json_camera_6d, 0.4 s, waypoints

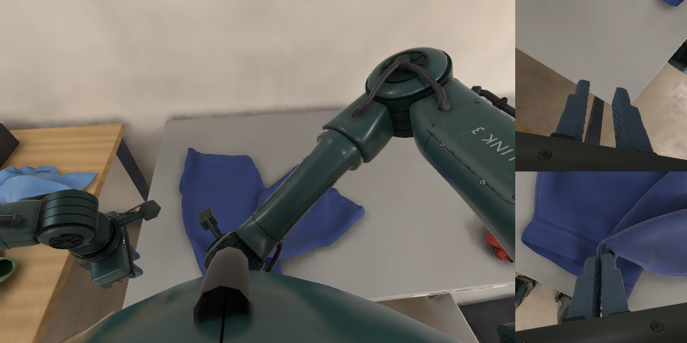R -36 184 508, -3 33 94, 63 -73 28, 4. L -246 185 491, 0 59 81, 43 73 -53, 24. Base. Head -6 49. Camera 801, 0 -66 -75
{"right": {"position": [-0.036, 0.184, 0.508], "rotation": [-0.776, -0.603, 0.186, 0.630, -0.726, 0.276], "gripper": 0.004}, "left": {"position": [-0.246, 0.185, 0.491], "rotation": [0.901, -0.349, 0.256, 0.433, 0.726, -0.534], "gripper": 0.024}, "base": [0.000, 0.000, 0.000], "head": [-0.099, 0.849]}

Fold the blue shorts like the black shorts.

{"right": {"position": [-0.065, 0.202, 0.518], "rotation": [-0.900, -0.427, 0.084, 0.432, -0.856, 0.285], "gripper": 0.006}, "left": {"position": [-0.253, 0.184, 0.490], "rotation": [0.901, -0.349, 0.256, 0.433, 0.726, -0.534], "gripper": 0.024}, "base": [0.000, 0.000, 0.000], "head": [-0.098, 0.848]}
